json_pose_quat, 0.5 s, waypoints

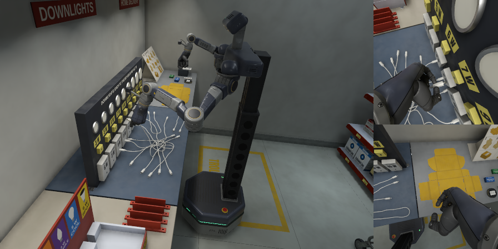R 357 -386 302, -27 51 -82, 69 -49 -53, 10, tips 17 29 106, 18 65 108, 6 43 75, -10 41 66, -21 39 59. L 582 284 175, 45 -48 -76, 0 -85 53, 1, tips 17 -35 106, 19 -56 108, 7 -45 62, -10 -43 56, -22 -42 51. Base. Camera 227 1400 850, 3 -86 -50, -99 -8 8
{"right": {"position": [0.357, -0.386, 0.302], "rotation": [0.301, -0.863, -0.406, 0.016], "gripper": 0.010, "thumb": [0.017, 0.029, 0.106], "index": [0.018, 0.065, 0.108], "middle": [0.006, 0.043, 0.075], "ring": [-0.010, 0.041, 0.066], "little": [-0.021, 0.039, 0.059]}, "left": {"position": [0.582, 0.284, 0.175], "rotation": [0.270, 0.935, 0.065, 0.222], "gripper": 0.001, "thumb": [0.017, -0.035, 0.106], "index": [0.019, -0.056, 0.108], "middle": [0.007, -0.045, 0.062], "ring": [-0.010, -0.043, 0.056], "little": [-0.022, -0.042, 0.051]}, "base": [0.000, 0.000, 0.000]}

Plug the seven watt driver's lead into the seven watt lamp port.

{"right": {"rotation": [0.300, -0.862, -0.409, 0.015], "gripper": 0.009, "thumb": [0.018, 0.030, 0.106], "index": [0.018, 0.065, 0.107], "middle": [0.006, 0.044, 0.075], "ring": [-0.010, 0.040, 0.066], "little": [-0.021, 0.039, 0.060]}, "left": {"position": [0.585, 0.284, 0.175], "rotation": [0.270, 0.935, 0.064, 0.223], "gripper": 0.000, "thumb": [0.019, -0.048, 0.099], "index": [0.022, -0.043, 0.100], "middle": [0.007, -0.044, 0.063], "ring": [-0.011, -0.043, 0.056], "little": [-0.021, -0.041, 0.051]}, "base": [0.000, 0.000, -0.001]}
